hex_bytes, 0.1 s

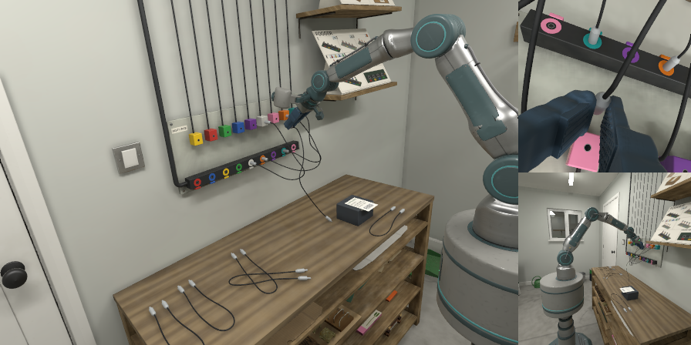R 96 286 1295, -52 69 50, -69 0 -72, 10. Base. Camera 716, -3 35 94, 100 9 0

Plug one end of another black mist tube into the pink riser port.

800800800800800800FFF800800800
